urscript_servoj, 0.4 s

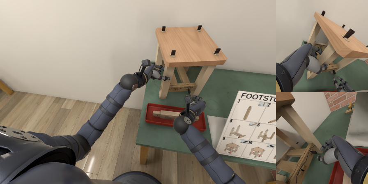R joints 21 15 -54 95 -43 -73 152, 603 -80 79, 85 35 -41, 39 -92 2, 10, tips 15 29 125, 15 65 125, 7 44 74, -10 40 66, -21 39 60. L joints 15 13 -16 109 21 -49 72, 606 73 181, 39 -82 -42, -90 -43 0, 18, tips 17 -24 125, 22 -68 126, 7 -45 63, -10 -43 56, -22 -42 51. Torso joints 665. Base. Head 22 51. Camera 121 29 630, 58 23 -78, 37 -93 0
servoj([0.3752, 0.2691, -0.9348, 1.6638, -0.7464, -1.2792, 2.6485]) # right
rq_move(227) # right
set_thumb([0.015, 0.029, 0.125]) # right
set_index([0.015, 0.065, 0.125]) # right
set_middle([0.007, 0.044, 0.074]) # right
set_ring([-0.010, 0.040, 0.066]) # right
set_little([-0.021, 0.039, 0.060]) # right
servoj([0.2539, 0.2229, -0.2854, 1.9090, 0.3689, -0.8518, 1.2533]) # left
rq_move(208) # left
set_thumb([0.017, -0.024, 0.125]) # left
set_index([0.022, -0.068, 0.126]) # left
set_middle([0.007, -0.045, 0.063]) # left
set_ring([-0.010, -0.043, 0.056]) # left
set_little([-0.022, -0.042, 0.051]) # left
set_torso([0.665])
set_base([0.000, 0.000, 0.0000])
set_head([0.3825, 0.8962])

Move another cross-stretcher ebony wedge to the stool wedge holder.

servoj([0.4073, 0.2234, -0.9266, 1.5632, -0.7881, -1.2155, 2.7231]) # right
rq_move(228) # right
set_index([0.015, 0.064, 0.125]) # right
set_middle([0.007, 0.043, 0.074]) # right
servoj([0.2537, 0.2234, -0.2865, 1.9131, 0.3684, -0.8504, 1.2532]) # left
rq_move(248) # left
set_thumb([0.024, -0.054, 0.115]) # left
set_index([0.020, -0.039, 0.114]) # left
set_middle([0.007, -0.044, 0.064]) # left
set_base([0.000, 0.000, 0.0004])
